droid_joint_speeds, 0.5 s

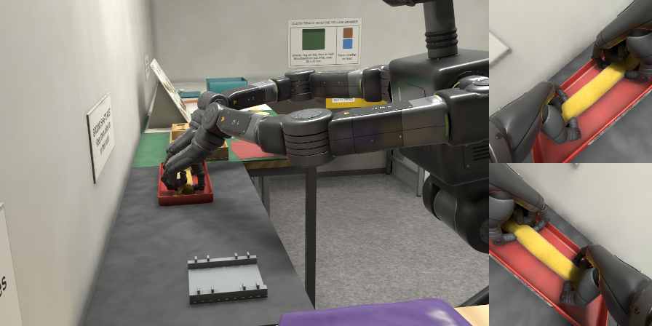R joints 94 51 -90 79 -95 47 -164, 647 -276 801, -4 14 -99, 97 26 0, 18, tips 18 23 107, 18 67 108, 6 45 63, -10 43 56, -22 42 51. L joints 92 -5 -87 57 52 -62 63, 639 -144 801, -2 -14 -99, -99 15 0, 18, tips 18 -24 107, 17 -69 108, 6 -45 63, -10 -43 56, -22 -42 51. Torso joints 178. Base. Camera 571 1098 1212, -7 -96 -26, -100 8 -3

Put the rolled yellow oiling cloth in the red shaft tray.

[0.00, -0.01, 0.00, -0.01, 0.01, 0.00, -0.01, 0.69, -0.004, -0.038, 0.009, -0.008, 0.054, 0.012, 0.000, -0.003, 0.024, 0.001, -0.004, 0.018, 0.001, -0.006, 0.016, 0.00, -0.01, 0.00, -0.02, 0.00, 0.00, -0.01, 0.68, -0.005, 0.045, 0.008, -0.006, -0.044, 0.009, 0.000, 0.004, 0.024, 0.001, 0.005, 0.019, 0.001, 0.004, 0.016, 0.000, 0.000, 0.000, 0.000]
